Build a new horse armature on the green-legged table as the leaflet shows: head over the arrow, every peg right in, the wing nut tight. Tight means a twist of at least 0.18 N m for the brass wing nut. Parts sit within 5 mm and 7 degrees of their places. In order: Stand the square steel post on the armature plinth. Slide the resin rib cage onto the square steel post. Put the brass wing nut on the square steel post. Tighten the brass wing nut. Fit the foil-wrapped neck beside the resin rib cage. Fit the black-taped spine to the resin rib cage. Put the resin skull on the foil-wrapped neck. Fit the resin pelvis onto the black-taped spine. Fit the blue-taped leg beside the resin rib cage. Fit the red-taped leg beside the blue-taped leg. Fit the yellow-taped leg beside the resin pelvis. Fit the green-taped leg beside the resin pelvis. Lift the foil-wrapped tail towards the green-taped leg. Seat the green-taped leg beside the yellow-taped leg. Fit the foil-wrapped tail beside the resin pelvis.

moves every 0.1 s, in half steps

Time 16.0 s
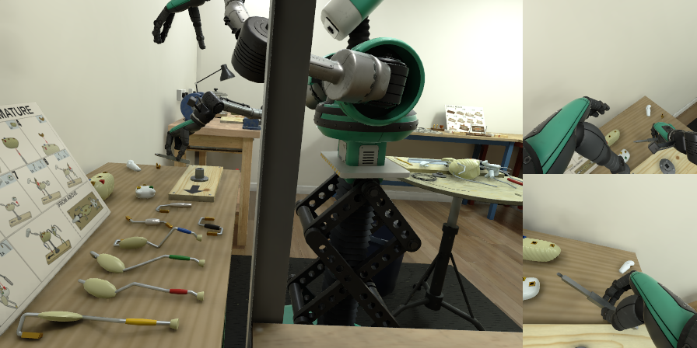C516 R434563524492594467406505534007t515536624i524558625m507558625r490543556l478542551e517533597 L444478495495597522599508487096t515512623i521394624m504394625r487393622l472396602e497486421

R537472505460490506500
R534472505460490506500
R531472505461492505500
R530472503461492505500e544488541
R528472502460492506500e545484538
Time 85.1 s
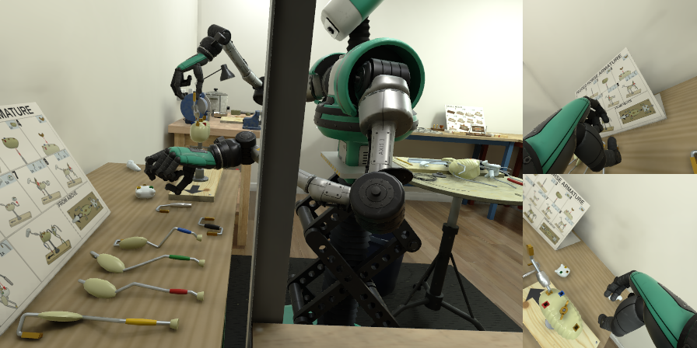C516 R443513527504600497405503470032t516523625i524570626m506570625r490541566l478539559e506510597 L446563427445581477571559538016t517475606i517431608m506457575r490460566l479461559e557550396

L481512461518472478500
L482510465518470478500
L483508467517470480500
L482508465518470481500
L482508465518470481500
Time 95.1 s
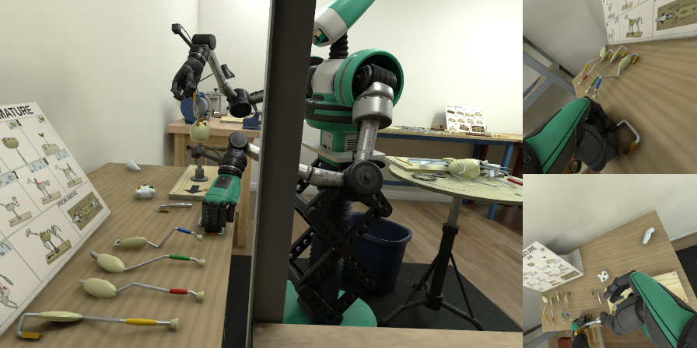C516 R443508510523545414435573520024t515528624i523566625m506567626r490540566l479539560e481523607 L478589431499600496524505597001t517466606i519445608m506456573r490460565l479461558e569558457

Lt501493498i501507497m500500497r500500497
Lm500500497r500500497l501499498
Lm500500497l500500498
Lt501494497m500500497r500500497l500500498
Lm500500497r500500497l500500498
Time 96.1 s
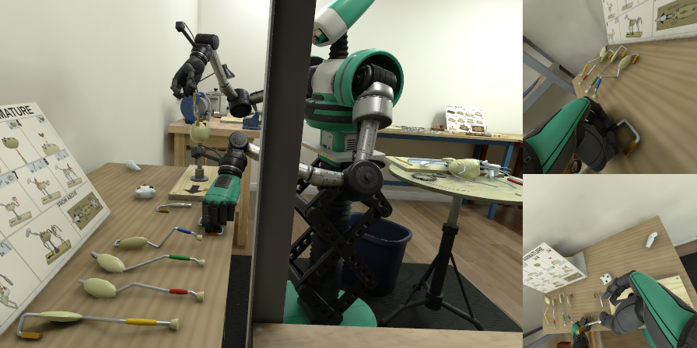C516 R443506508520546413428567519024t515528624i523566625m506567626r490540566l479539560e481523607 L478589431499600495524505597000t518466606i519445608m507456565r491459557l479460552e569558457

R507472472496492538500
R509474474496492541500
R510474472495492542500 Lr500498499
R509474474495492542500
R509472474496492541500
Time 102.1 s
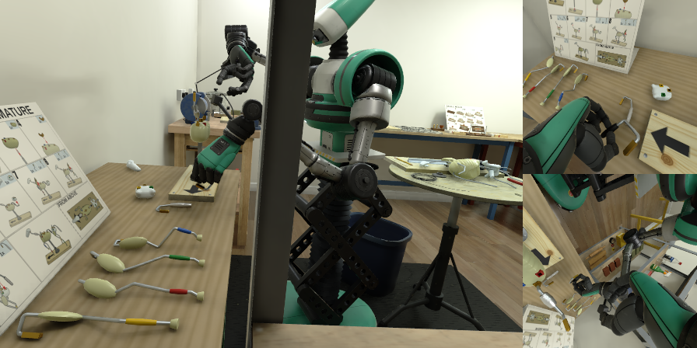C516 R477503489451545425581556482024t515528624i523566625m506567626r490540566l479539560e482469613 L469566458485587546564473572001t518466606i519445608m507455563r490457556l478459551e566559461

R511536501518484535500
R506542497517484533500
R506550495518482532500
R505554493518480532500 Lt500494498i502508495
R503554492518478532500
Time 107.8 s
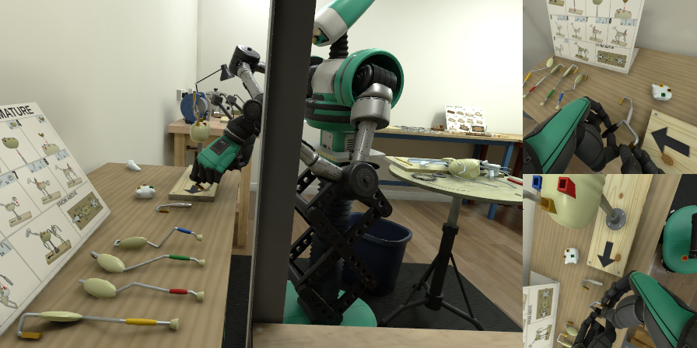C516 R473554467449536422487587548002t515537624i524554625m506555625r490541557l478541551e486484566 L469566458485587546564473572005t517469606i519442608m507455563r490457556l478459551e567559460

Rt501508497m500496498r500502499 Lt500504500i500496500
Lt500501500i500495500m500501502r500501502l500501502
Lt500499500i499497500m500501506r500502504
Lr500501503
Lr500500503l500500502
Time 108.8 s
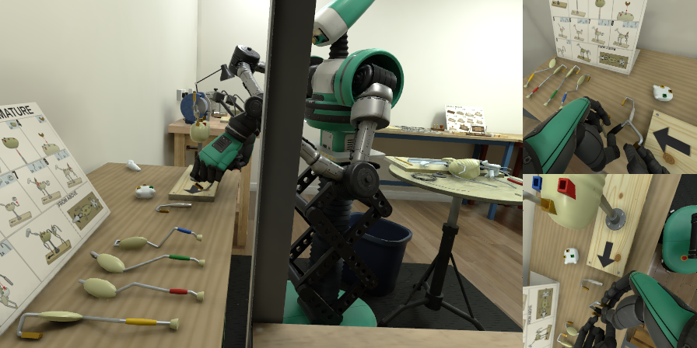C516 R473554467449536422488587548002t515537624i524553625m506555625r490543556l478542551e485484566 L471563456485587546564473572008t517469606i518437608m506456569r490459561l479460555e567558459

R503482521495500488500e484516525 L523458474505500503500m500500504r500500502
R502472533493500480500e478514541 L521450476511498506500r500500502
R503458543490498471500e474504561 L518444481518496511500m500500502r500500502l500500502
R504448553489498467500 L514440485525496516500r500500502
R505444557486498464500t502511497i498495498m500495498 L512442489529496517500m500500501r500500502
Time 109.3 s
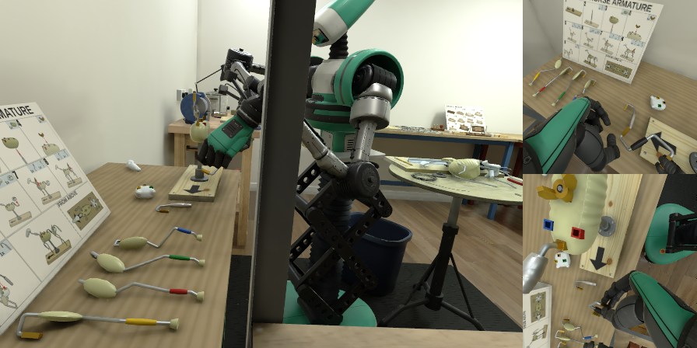C516 R474544476458540419506591542002t515537624i524553625m506555625r490543556l478542551e479485582 L474549450476578558565468570008t517469606i518437608m507457573r490459564l478460558e566557457

R505442557485498462500t502512496 L508442491530494519500
R505442557487496461500t502513496i498494498m500494498 L506446492529494517500r500501501l501501502
R505442557487496461500 L505452493526496517500
R505444557487498461500 L503460495520496514500l501501501
R504448561487498461500t501512496m499494497 L503472497516498509500e497494494
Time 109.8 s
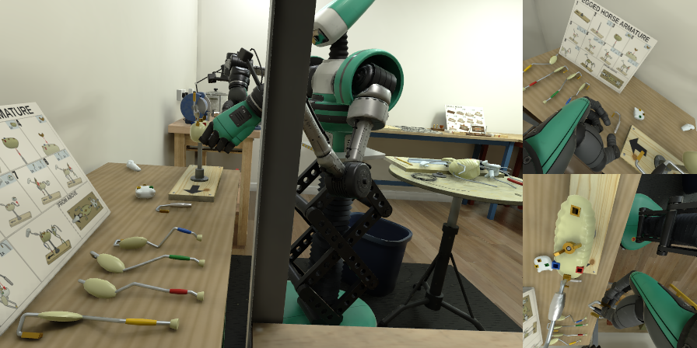C516 R476529490473541413536588531002t516538624i523554625m507555625r490543556l478542551e476486605 L475536448463559572566463565008t517469606i518437608m507456574r490460566l479461560e563558460

R501456567487498461500 L503484500510498505500e503492489
R497466572485498462500
R496476579485500462500 L503498503
R492484587484500461500
R489490593484502461500
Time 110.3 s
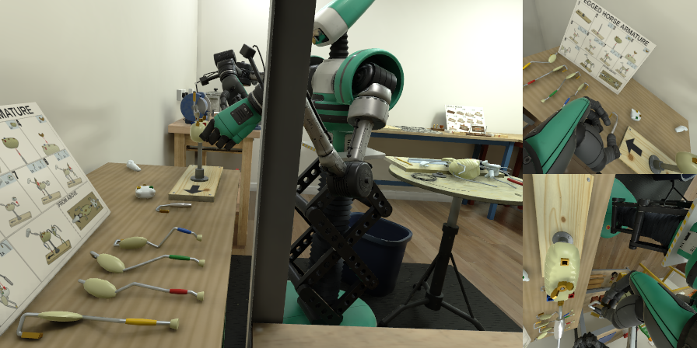C516 R475522509486536408562575520002t516538624i523554625m506555625r490543556l478542551e481494628 L475534447462556573566461564008t517469606i518437608m507456574r490460566l479461559e563557459

R489492593484502461500
R489492590484500461500
R488492589484500461500
R484496581484502461500
R478502571485502462500
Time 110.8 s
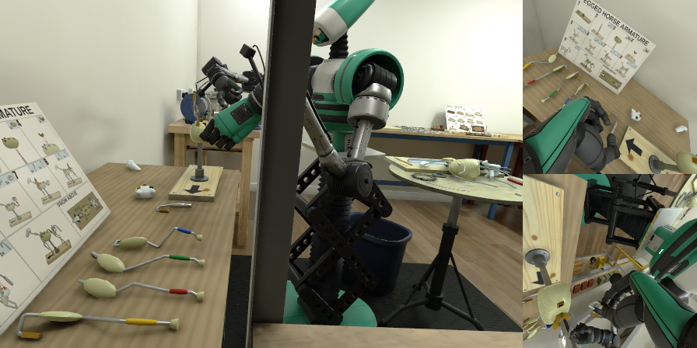C516 R472519530495527404584553510002t516538624i523554625m506555625r490543556l478542551e492502647 L475534447462556573566461564008t517469606i518437608m507456574r490460566l479461559e563557459

R474508558485502462500
R469512546485502462500
R465516539485504462500
R464516535485504462500
R464516535485504462500
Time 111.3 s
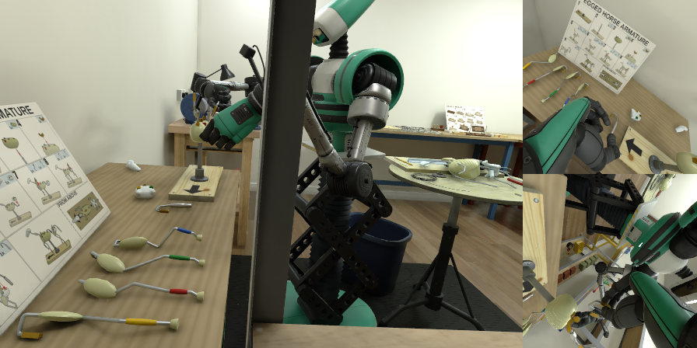C516 R463522540499515401597524503002t516538624i523554625m506555625r490543556l478542551e496507650 L475534447462556573566461564008t517469606i518437608m507456574r490460566l479461559e563557459

R466516533485504462500
R467520532485504465500e488518481
R472522528486502469500
R477526523491502475500t500510497i499494498
R485530516494502484500t500512496
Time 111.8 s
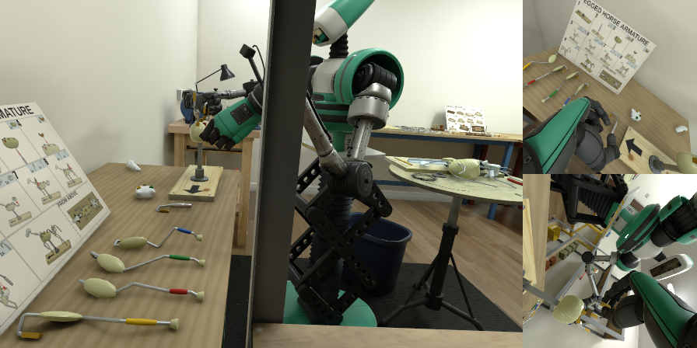C516 R455526547500505400600497500002t515538624i523554625m506555625r490543556l478542551e495512648 L475534447462556573566461564008t517469606i518437608m507456574r490460566l479461559e563557459

R494528511496502490500t499508497i499496498m500496498
R500524506
R503514503500500500500
Rt501508498
hold
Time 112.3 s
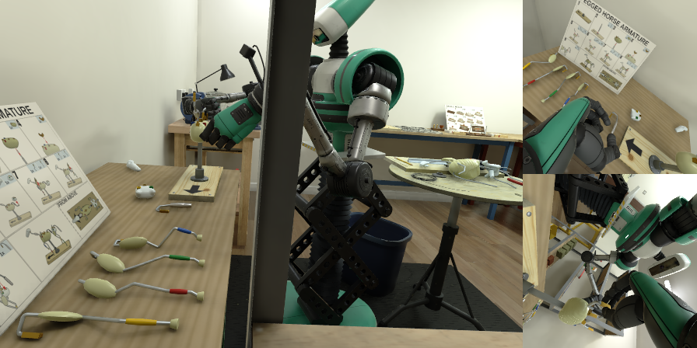C516 R455530547500503400600494499002t514537624i523554625m506555625r490543556l478542551e495514647 L475534447462556573566461564008t517469606i518437608m507456574r490460566l479461559e563557459

hold
R501500504
R501498504
R500496503
R501496501
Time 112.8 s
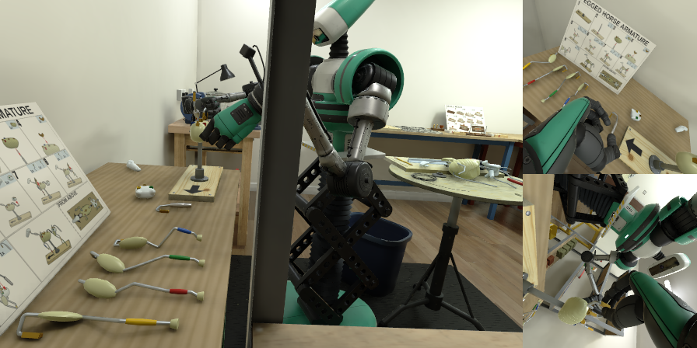C516 R454529548500504400600495499002t515537624i523554625m506555625r490543556l478542551e495514647 L475534447462556573566461564008t517469606i518437608m507456574r490460566l479461559e563557459

hold
hold
R501502504
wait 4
R503500503
R503498503
R501496504
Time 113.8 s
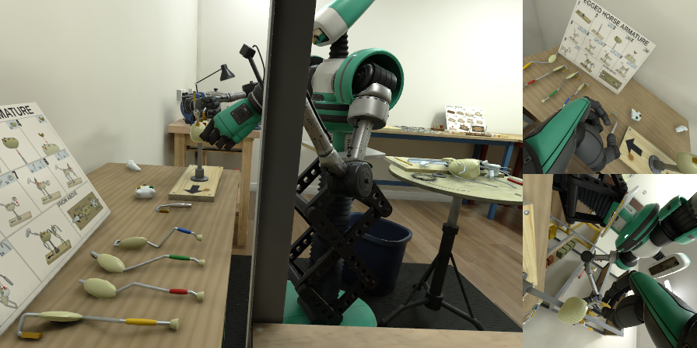C516 R455529548500504400600495499002t515537624i523554625m506555625r490543556l478542551e495514647 L475534447462556573566461564008t517469606i518437608m507456574r490460566l479461559e563557459

R500496503
hold
hold
hold
R503498503
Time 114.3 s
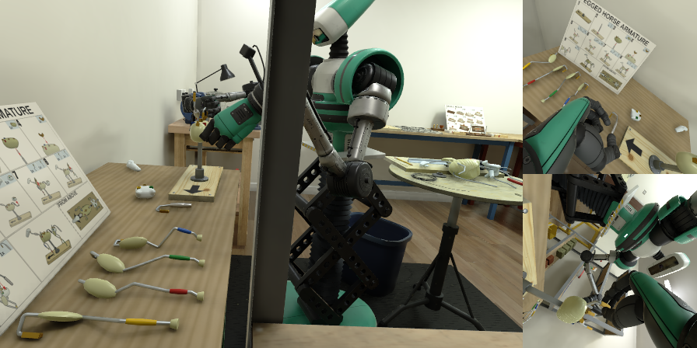C516 R454528547500504400600495499002t515537624i523554625m506555625r490543556l478542551e495513647 L475534447462556573566461564008t517469606i518437608m507456574r490460566l479461559e563557459

hold
R501496504
hold
hold
R503500503t501509497i500497499
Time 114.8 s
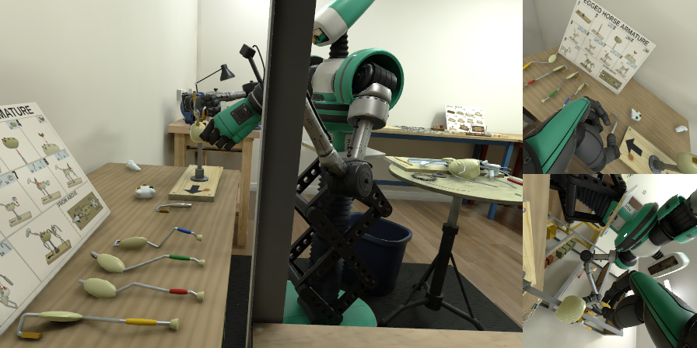C516 R454527548500504400600495499002t515537624i523554625m506555625r490543556l478542551e495513647 L475534447462556573566461564008t517469606i518437608m507456574r490460566l479461559e563557459

hold
hold
hold
R501504501496500498500
R500508503492500497500
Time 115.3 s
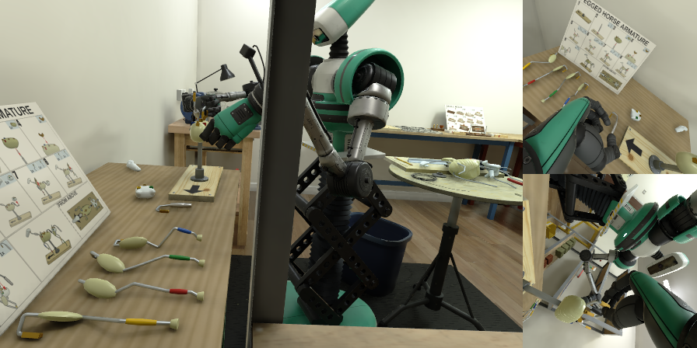C516 R455527547500502400600494499002t515538624i524554625m506555625r490543556l478542551e495513647 L475534447462556573566461564008t517469606i518437608m507456574r490460566l479461559e563557459

R500510503489500494500
R501512504486500494500
R501514501485500492500
R501514501485500492500
R501512501486500494500
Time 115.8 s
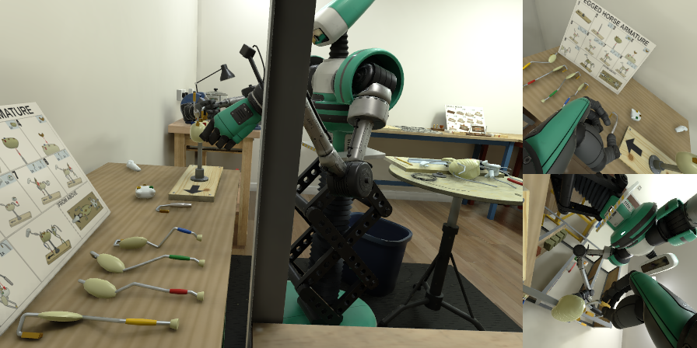C516 R454530548500490400599488501002t515538624i524554625m506555625r490543556l478542551e495517645 L475534447462556573566461564008t517469606i518437608m507456574r490460566l479461559e563557459

R503510503489500497500
R503504503493500498500
R503502503
hold
hold
R500504503500498500500
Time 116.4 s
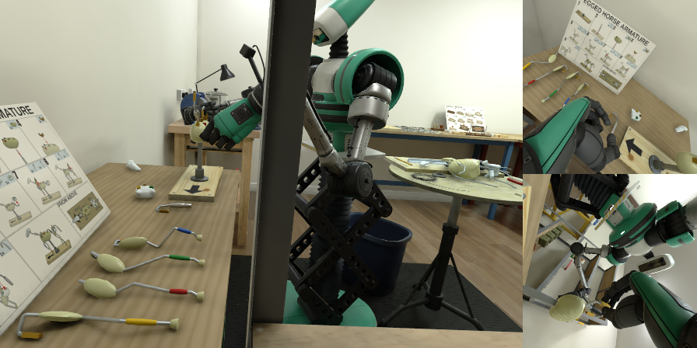C516 R454530547500486401599486501002t515538624i524554625m506555625r490543556l478542551e495519644 L475534447462556573566461564008t517469606i518437608m507456574r490460566l479461559e563557459

R500504503499496499500
R500504503499496499500
R500506503500496500500
hold
hold
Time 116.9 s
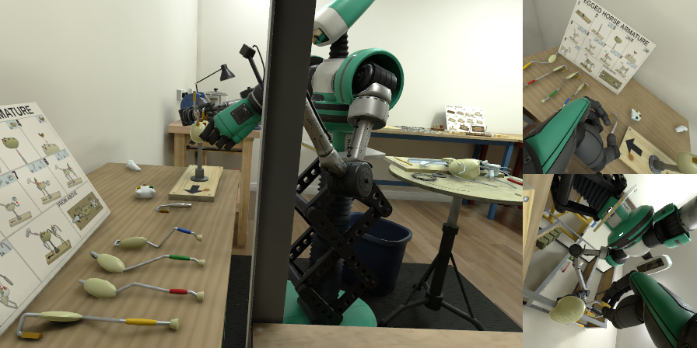C516 R454531547503486401599486505002t515538624i524554625m506555625r490543556l478542551e493520642 L475534447462556573566461564008t517469606i518437608m507456574r490460566l479461559e563557459

hold
R503502503
R503506503
R503510503
R501514504497500500500
R501514504
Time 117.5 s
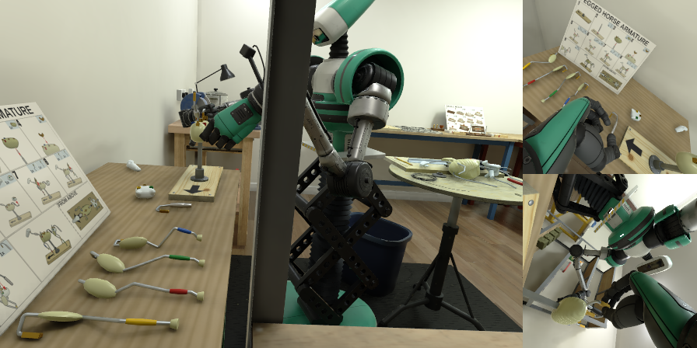C516 R454533548502485401599486504002t515538624i524554625m506555625r490543556l478542551e493520642 L475534447462556573566461564008t517469606i518437608m507456574r490460566l479461559e563557459

R503514503
R501514501
R503514503
R503512503
R501512504
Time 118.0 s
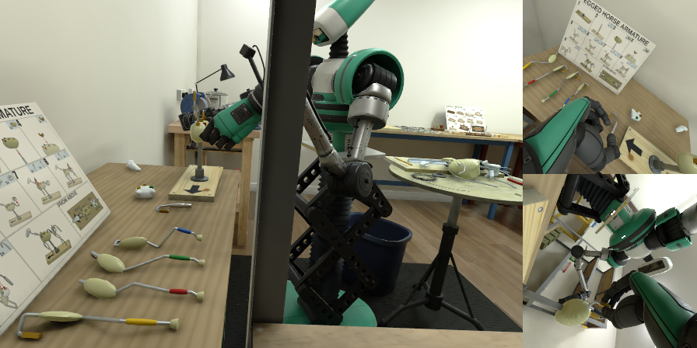C516 R454536547503485401599486505002t515538624i524554625m506555625r490543556l478542551e493522641 L475534447462556573566461564008t517469606i518437608m507456574r490460566l479461559e563557459

Rt502508498i499496499
hold
R503502503
hold
Rt501508497i498493498m500497499
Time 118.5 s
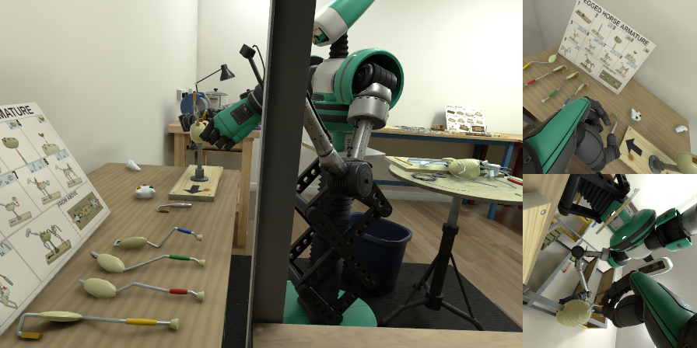C516 R454536548503485401599486505000t516540624i524555626m506552624r490543556l478542551e493522641 L475534447462556573566461564008t517469606i518437608m507456574r490460566l479461559e563557459

hold
R501500501
R501496501
Ri498492497
R501496504
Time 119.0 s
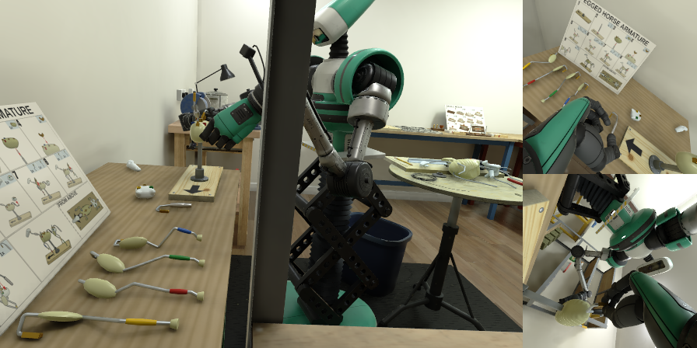C516 R454536547502485401599486505000t515540624i524555626m506551623r490543556l478542551e493522641 L475534447462556573566461564008t517469606i518437608m507456574r490460566l479461559e563557459

hold
hold
hold
R501498501501498499500
R501496501503498495500
R499494501506496489500i498492497m500500501
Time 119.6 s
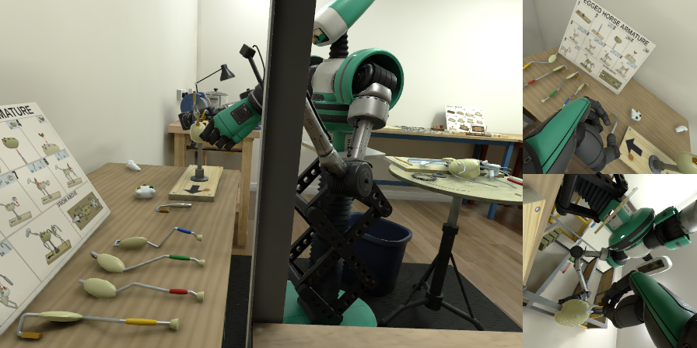C516 R454535547503486401599484505000t515540624i524554626m506551623r490543556l478542551e493522641 L475534447462556573566461564008t517469606i518437608m507456574r490460566l479461559e563557459

R499492501509494486500
R499490501511494485500
R501490501511494482500
R501490501511494482500
R500488500509494484500
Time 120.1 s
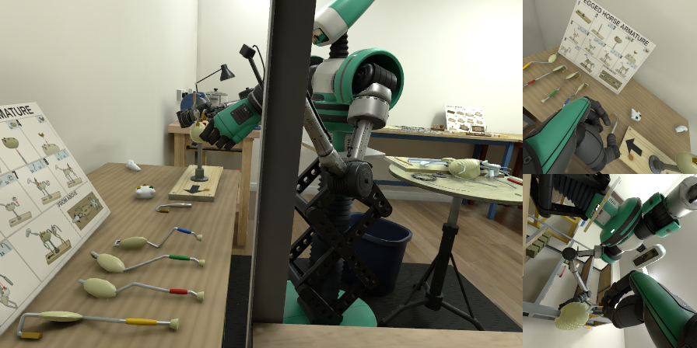C516 R454533547507495400595470508000t515540624i524554626m506551624r490543556l478542551e492520640 L475534447462556573566461564008t517469606i518437608m507456574r490460566l479461559e563557459

R499488501511494485500
R499490501511494485500
R499490501509494484500
R500490500509494484500
R500492500509496486500
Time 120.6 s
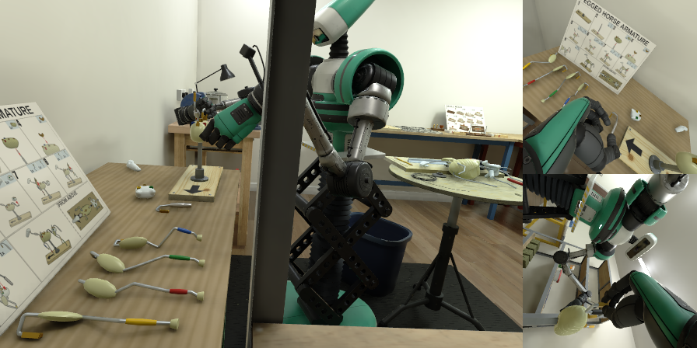C516 R453530547512502401589456510000t515540624i524554626m506551624r490543556l478542551e490519638 L475534447462556573566461564008t517469606i518437608m507456574r490460566l479461559e563557459

R501494501508496491500
R500498503503498495500
hold
hold
R503502503
Ri498491497
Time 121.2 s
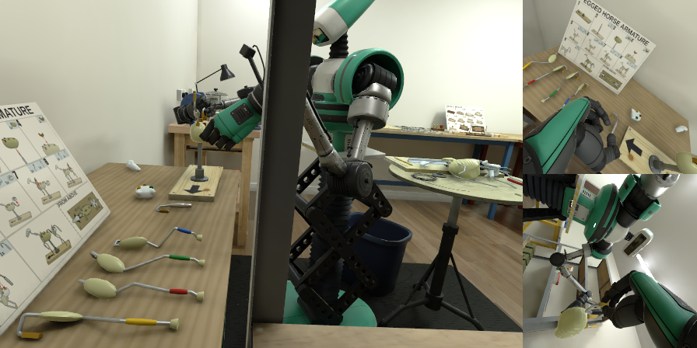C516 R453529546514505401587451510000t515540624i524554626m506551624r490543556l478542551e490519638 L475534447462556573566461564008t517469606i518437608m507456574r490460566l479461559e563557459

R503500503
R501498504
R501496504
R503496503
Re489492491
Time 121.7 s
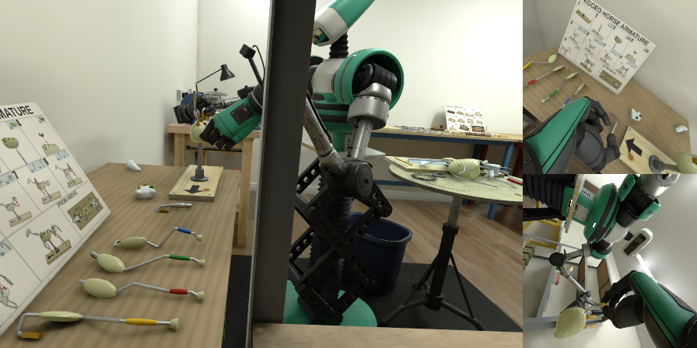C516 R453528546514505401587451510000t515540624i524554626m506551624r490543556l478542551e490519638 L475534447462556573566461564008t517469606i518437608m507456574r490460566l479461559e563557459

R501500501
hold
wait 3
R503500503
R501498504
R501496504
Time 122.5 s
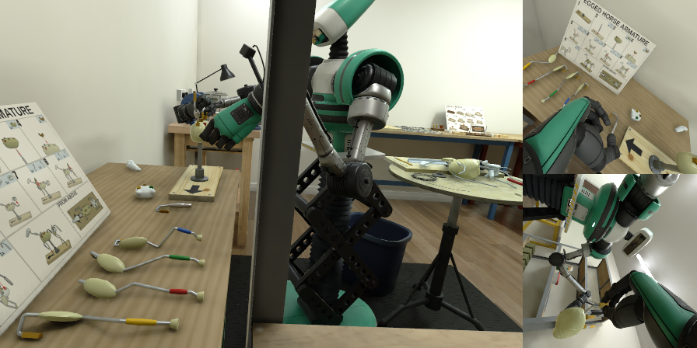C516 R453528546514505401587451510000t515540624i524554626m506551625r490543556l478542551e490517639 L475534447462556573566461564008t517469606i518437608m507456574r490460566l479461559e563557459

R501496504
Rt503507498i498491496m500501500
hold
hold
R501500501
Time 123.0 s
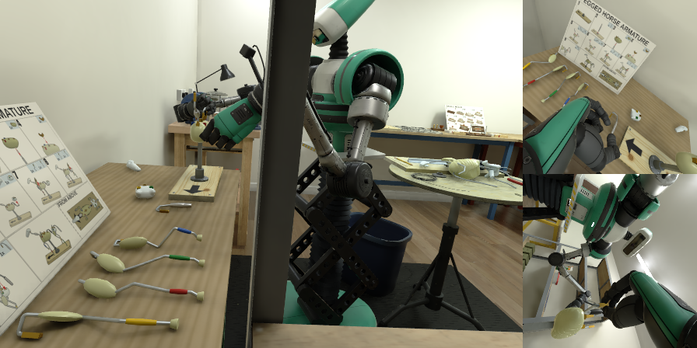C516 R453527547514505401587451510000t515539624i524553626m506552625r490543556l478542551e490517639 L475534447462556573566461564008t517469606i518437608m507456574r490460566l479461559e563557459

R501498501
hold
R503498503
hold
Rt504508497m500499499
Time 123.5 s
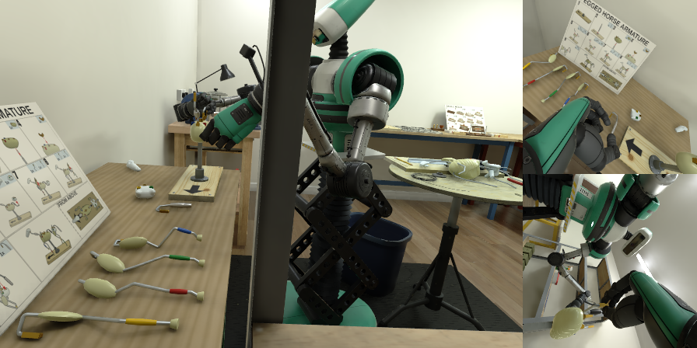C516 R453526546514505401587451510000t515539624i524553626m506552625r490543556l478542551e490517639 L475534447462556573566461564008t517469606i518437608m507456574r490460566l479461559e563557459

Rt504509497
hold
Ri498491496
Ri498490496
R501500504
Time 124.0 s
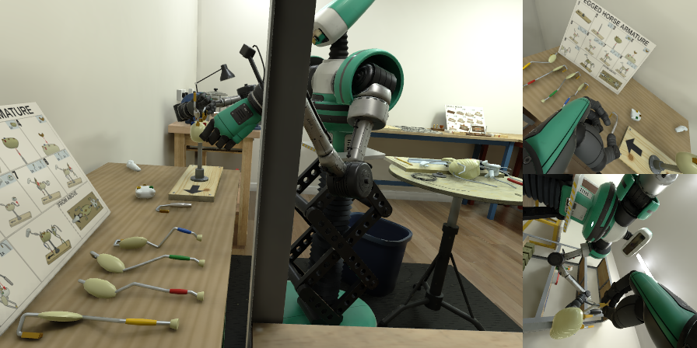C516 R453526546514505401587451510000t515540624i524553625m506552624r490543556l478542551e490517639 L475534447462556573566461564008t517469606i518437608m507456574r490460566l479461559e563557459

R501498504
R501496504t504509497
R501496501
hold
Rt505510497
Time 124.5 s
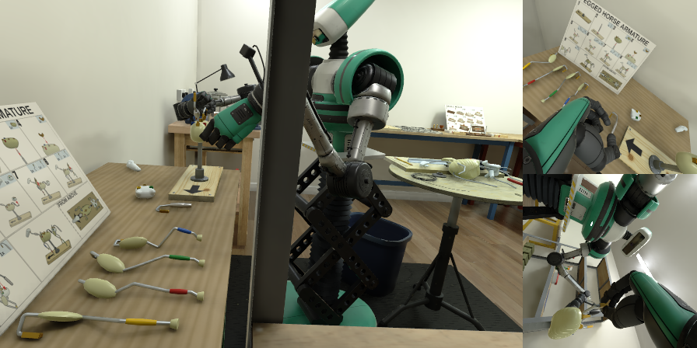C516 R453525546514505401587451510000t515540624i525553625m506552624r490543556l478542551e490517639 L475534447462556573566461564008t517469606i518437608m507456574r490460566l479461559e563557459

Ri496490496
Rt505511497m500499500
Ri497489495
R503500503
R503498503
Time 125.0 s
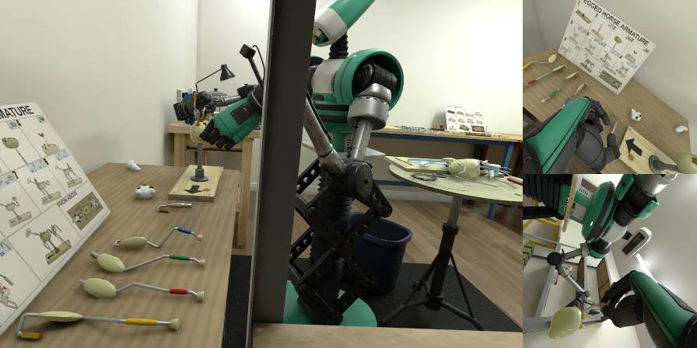C516 R453525546514505401587451510000t515540624i524553625m506551624r490543556l478542551e490517639 L475534447462556573566461564008t517469606i518437608m507456574r490460566l479461559e563557459

R503496503
R501494504
R501494504
R501496504t505510496m500497498
hold
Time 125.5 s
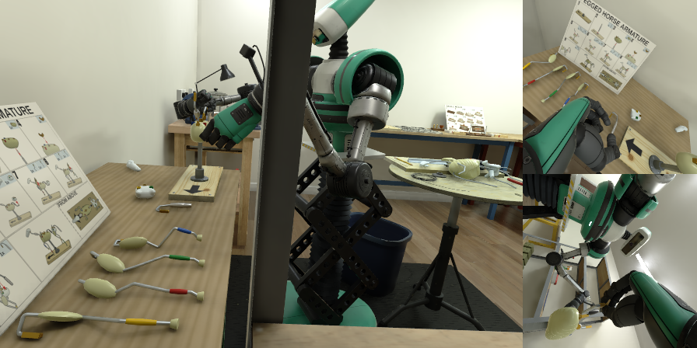C516 R453524546514505401587451510000t515540624i525553625m506551624r490543556l478542551e490516639 L475534447462556573566461564008t517469606i518437608m507456574r490460566l479461559e563557459

hold
hold
R501500501
R501498501
R503496503
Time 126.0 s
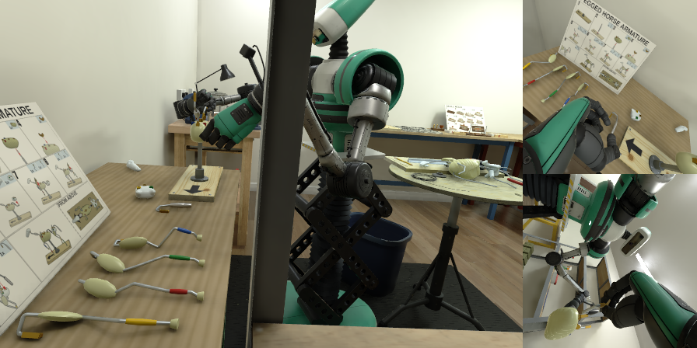C516 R453523546514505401587451510000t515540624i525553625m506550623r490543556l478542551e490516639 L475534447462556573566461564008t517469606i518437608m507456574r490460566l479461559e563557459

R503496503
Rt506510497i496490496
hold
hold
R501498504
